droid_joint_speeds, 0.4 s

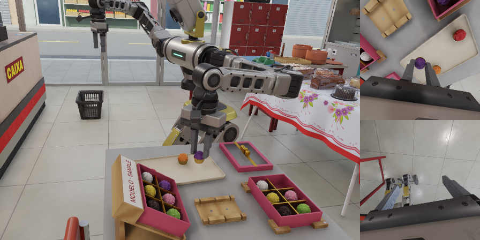R joints -8 121 26 107 -56 95 -152, 352 -354 241, 0 0 -100, 0 -100 0, 110. L joints 95 95 -88 101 -89 97 34, 332 507 86, 1 0 -100, 46 -89 1, 27. Torso joints 324. Camera 748 1056 455, -49 -78 -38, -86 51 6

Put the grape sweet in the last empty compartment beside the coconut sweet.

[0.00, 0.00, 0.00, 0.00, 0.00, 0.00, 0.00, 0.00, 0.17, 0.53, -0.06, -0.12, -0.10, 0.10, -0.66, 0.77, 0.000]
